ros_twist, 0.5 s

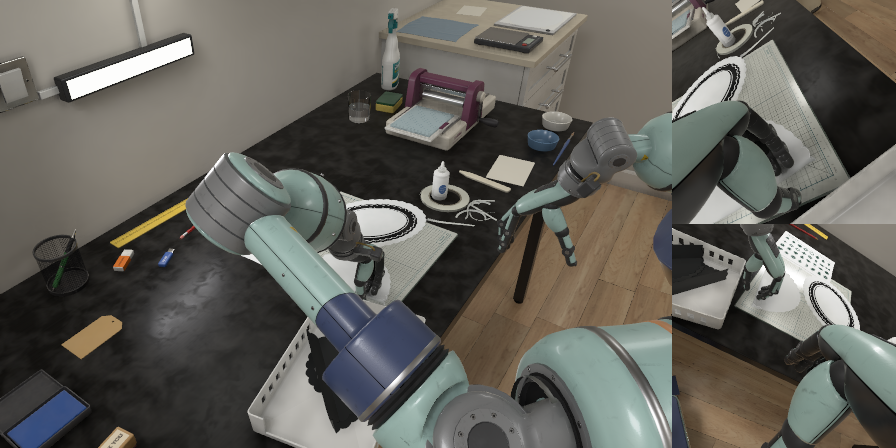R 451 -65 179, -22 -9 -97, 75 62 -23, 96, tips 15 -12 123, 21 106 124, 4 107 125, -13 107 122. L 566 199 28, -15 4 -99, -75 65 14, 21, tips 15 -28 124, 21 -65 125, 4 -64 124, -12 -66 121. Camera -210 395 773, 80 -14 -59, -18 -98 -1

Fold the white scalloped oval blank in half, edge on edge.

right_twist: {linear: {x: 0.000, y: 0.000, z: 0.000}, angular: {x: 0.00, y: 0.00, z: 0.00}}
right_gripper: {position: 0.096}
right_thumb: {thumb_x: 0.000, thumb_y: 0.000, thumb_z: 0.000}
right_index: {index_x: 0.000, index_y: 0.000, index_z: 0.000}
right_middle: {middle_x: 0.000, middle_y: 0.000, middle_z: 0.000}
right_ring: {ring_x: 0.000, ring_y: 0.000, ring_z: 0.000}
left_twist: {linear: {x: 0.001, y: -0.001, z: -0.010}, angular: {x: 0.00, y: 0.00, z: 0.00}}
left_gripper: {position: 0.023}
left_thumb: {thumb_x: 0.000, thumb_y: 0.000, thumb_z: 0.000}
left_index: {index_x: 0.000, index_y: 0.000, index_z: 0.000}
left_middle: {middle_x: 0.000, middle_y: -0.001, middle_z: 0.003}
left_ring: {ring_x: 0.000, ring_y: 0.000, ring_z: 0.000}
